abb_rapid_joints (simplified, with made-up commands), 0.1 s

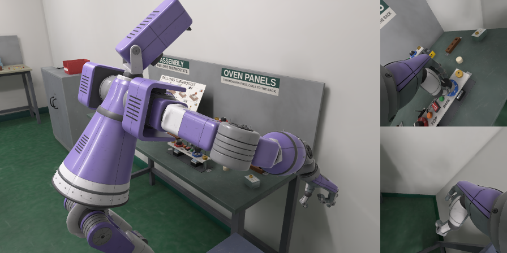R joints 97 97 -95 101 55 -44 57, 405 -563 908, -3 -1 -100, 83 -56 -2, 41, tips 15 9 116, 15 85 117, 6 44 74, -10 40 66. L joints 97 41 -98 131 32 -72 74, 408 31 899, 0 0 -100, -91 43 0, 22, tips 15 -28 124, 24 -65 125, 6 -65 125, -10 -43 56. Torso joints 448. Base. Camera -398 -888 1493, 59 72 -37, 77 -64 0
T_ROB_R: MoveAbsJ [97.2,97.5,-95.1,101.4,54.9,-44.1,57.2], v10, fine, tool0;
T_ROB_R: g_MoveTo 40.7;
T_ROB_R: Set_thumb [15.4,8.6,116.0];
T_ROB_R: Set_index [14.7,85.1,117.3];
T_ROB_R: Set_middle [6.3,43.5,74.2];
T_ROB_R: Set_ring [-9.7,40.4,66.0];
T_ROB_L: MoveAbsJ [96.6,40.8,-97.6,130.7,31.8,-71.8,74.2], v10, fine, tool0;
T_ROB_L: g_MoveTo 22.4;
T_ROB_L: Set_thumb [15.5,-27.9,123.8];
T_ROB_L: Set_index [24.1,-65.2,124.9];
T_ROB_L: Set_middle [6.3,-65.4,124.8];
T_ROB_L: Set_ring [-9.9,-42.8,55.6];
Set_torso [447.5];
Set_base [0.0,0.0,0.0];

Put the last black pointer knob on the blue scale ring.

T_ROB_R: Set_thumb [15.4,8.5,116.0];
T_ROB_R: Set_index [14.6,85.3,117.3];
T_ROB_R: Set_middle [6.3,43.9,74.3];
T_ROB_R: Set_ring [-9.8,40.4,65.4];
T_ROB_L: MoveAbsJ [96.4,40.9,-97.7,130.7,31.5,-71.7,74.2], v10, fine, tool0;
T_ROB_L: g_MoveTo 7.4;
T_ROB_L: Set_thumb [16.7,-45.6,118.0];
T_ROB_L: Set_index [22.6,-56.3,122.3];
T_ROB_L: Set_middle [5.8,-55.9,121.2];
T_ROB_L: Set_ring [-9.9,-42.4,55.8];
